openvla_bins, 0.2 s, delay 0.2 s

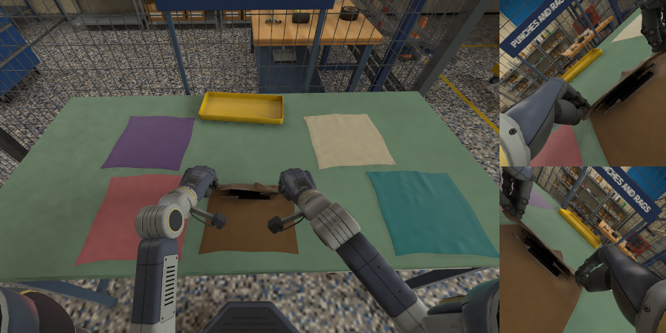R 98 67 641, -10 28 95, -24 -94 26, 0, tips 16 40 124, 22 48 125, 7 48 126, -13 47 122, -28 49 109. L -108 61 647, 10 28 95, -24 94 -25, 0, tips 14 -46 122, 22 -50 126, 2 -46 125, -12 -47 121, -28 -49 109. Base. Head 0 52. Camera 1453, 0 -61 -79

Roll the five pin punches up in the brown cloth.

128 135 128 125 129 128 1 128 128 128 128 128 128 128 128 128 128 128 128 128 128 128 127 135 128 125 128 128 0 128 128 128 128 128 128 128 128 128 128 128 128 128 128 128 128 128 128 128 128
